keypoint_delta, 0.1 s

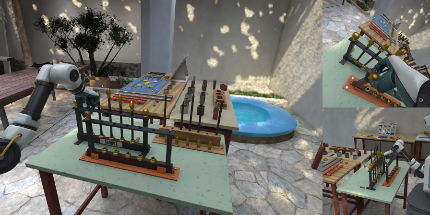R -318 343 758, 0 100 2, 25 -2 97, 21, tips 15 27 124, 24 63 125, 6 64 125, -10 43 55, -22 42 51. Base. Camera 585, 1 38 93, 100 -4 0

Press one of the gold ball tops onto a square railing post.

R501501500502499514495500486t503535486i497482493m498482491r500500500l500500500 B500500500
